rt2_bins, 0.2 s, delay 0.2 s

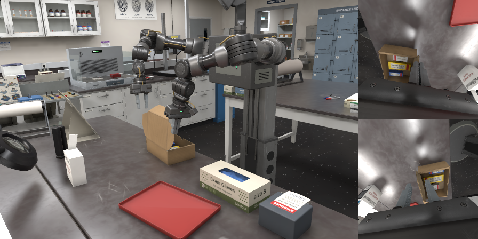R 567 -185 232, 6 25 -97, -100 -2 -7, 34. L 561 162 186, 12 -24 -96, 99 2 12, 2. Base. Camera 1117 1215 582, -46 -84 -28, -87 49 -4

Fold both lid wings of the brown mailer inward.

0 128 128 128 128 128 128 176 128 128 128 128 128 128 255 128 128 128
